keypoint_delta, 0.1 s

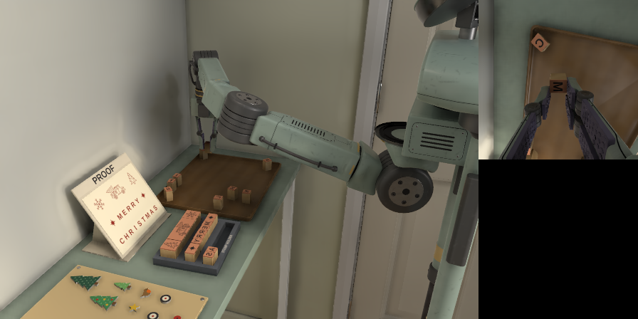R -94 547 1294, 0 100 0, 99 0 -14, 21. Base. Camera 633, 0 42 91, 100 0 0

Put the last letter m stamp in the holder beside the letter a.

R502488474523500494482500507 B500500500
